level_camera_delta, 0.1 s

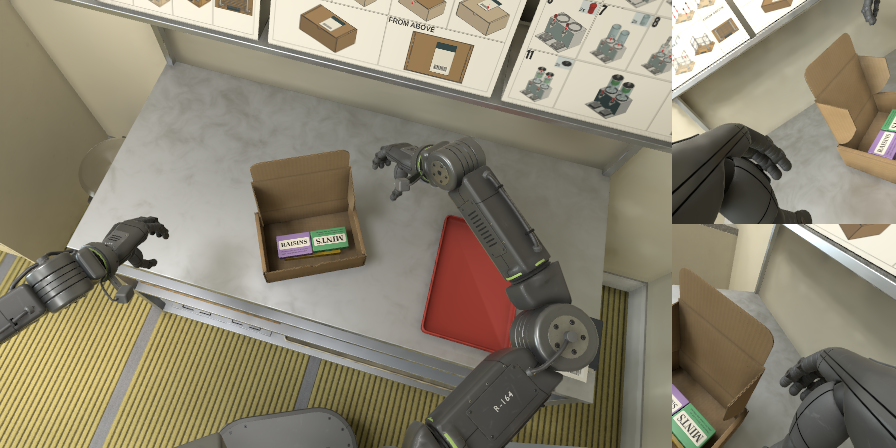R 115 828 444, -24 96 -14, -36 5 93, 62, tips 13 2 104, 18 77 106, 3 77 106, -11 77 102, -23 77 91. L -310 846 306, 23 97 12, -26 18 -95, 39, tips 13 -13 104, 18 -65 105, 3 -66 106, -11 -66 103, -23 -68 92. Base. Camera 1829, 2 92 39, 100 -2 0

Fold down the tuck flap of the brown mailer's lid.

R509491525496504497499t500499500i500500500m500500500r500500500l500501500 L564477516500493497501t500500500i500500500m500500500r500500500l499500500 B500500500
